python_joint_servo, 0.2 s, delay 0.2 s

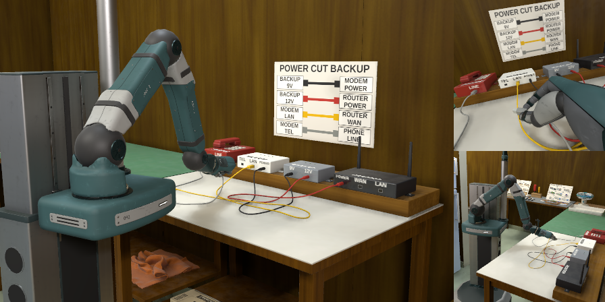R joints -91 41 120 -48 60, 16 616 73, -53 62 -58, 69 72 13, 0, tips 15 36 125, 17 57 127, 6 45 63. Torso joints 575. Base. Camera 894 -869 453, -49 85 -17, 87 50 -1
arm.servo_j([-1.583, 0.716, 2.092, -0.845, 1.053])
arm.gripper.move(0.000)
arm.move_thumb(0.015, 0.036, 0.125)
arm.move_index(0.017, 0.057, 0.127)
arm.move_middle(0.006, 0.045, 0.063)
torso.move(0.575)
base.move(0.000, 0.000, 0.000)

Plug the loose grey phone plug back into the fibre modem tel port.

arm.servo_j([-1.586, 0.716, 2.093, -0.846, 1.052])
arm.move_thumb(0.016, 0.046, 0.122)
arm.move_index(0.018, 0.046, 0.123)
base.move(0.070, 0.004, 0.116)
